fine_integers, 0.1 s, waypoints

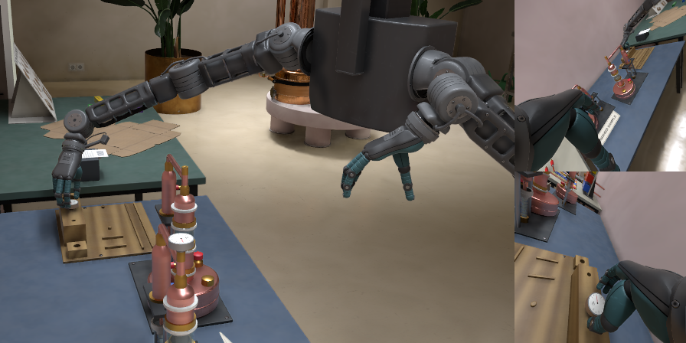R 498 -652 95, 0 0 -100, 83 56 1, 54, tips 15 13 124, 24 81 125, 6 82 125, -10 40 66. L 390 300 397, 0 0 -100, -58 82 0, 96, tips 15 12 123, 21 -106 124, 4 -106 125, -13 -107 122. Base. Camera 1390 920 851, -68 -64 -35, -70 71 5
49754,-65203,9495,14804,27680,71,5391,1499,1271,12431,2358,8147,12523,603,8177,12505,-994,3994,6590,38993,29978,39674,9500,-29934,75,9600,1505,1200,12308,2110,-10565,12424,397,-10619,12530,-1254,-10690,12154,0,0,0

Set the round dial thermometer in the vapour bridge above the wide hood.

49754,-65206,8795,14928,27621,46,4186,1499,1871,12431,2358,7847,12523,603,7877,12505,-994,4094,6590,38995,29964,39631,9551,-29884,35,9600,1504,1197,12309,2111,-10565,12424,396,-10618,12530,-1256,-10689,12154,-5,-2,4
